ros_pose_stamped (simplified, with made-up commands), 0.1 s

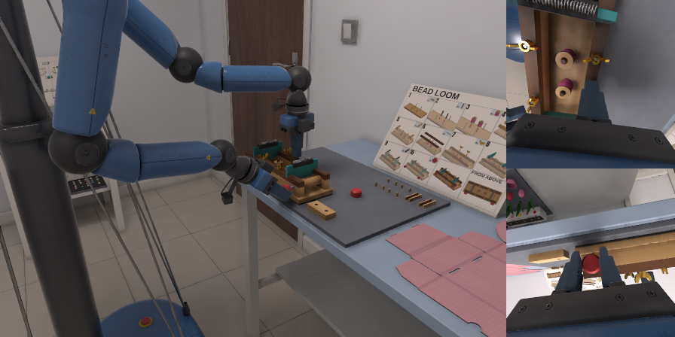R 433 -189 50, 77 -1 -64, 0 100 -1, 29. L 575 -62 95, 0 0 -100, 100 0 0, 0. Base. Camera -96 -960 515, 46 80 -39, 86 -51 -2
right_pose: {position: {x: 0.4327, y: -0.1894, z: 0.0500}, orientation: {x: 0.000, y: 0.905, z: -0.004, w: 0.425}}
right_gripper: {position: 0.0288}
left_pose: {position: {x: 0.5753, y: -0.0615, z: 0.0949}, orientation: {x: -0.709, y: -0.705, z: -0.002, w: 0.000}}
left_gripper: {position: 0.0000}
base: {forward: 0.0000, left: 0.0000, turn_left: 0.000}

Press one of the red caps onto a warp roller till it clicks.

right_pose: {position: {x: 0.4319, y: -0.1892, z: 0.0504}, orientation: {x: 0.000, y: 0.905, z: -0.004, w: 0.424}}
right_gripper: {position: 0.0003}
left_pose: {position: {x: 0.5750, y: -0.0616, z: 0.0952}, orientation: {x: -0.709, y: -0.705, z: -0.002, w: 0.000}}
left_gripper: {position: 0.0003}
base: {forward: -0.0002, left: 0.0001, turn_left: 0.000}
